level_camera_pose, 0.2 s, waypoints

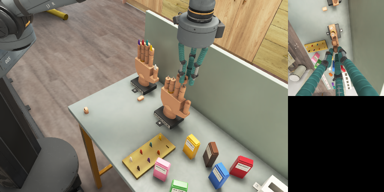R 157 444 524, 3 100 -3, 34 2 94, 19. Base. Camera 682, 3 71 70, 100 -4 0
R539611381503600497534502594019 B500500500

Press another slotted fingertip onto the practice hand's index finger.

R540612381502600498533502594008
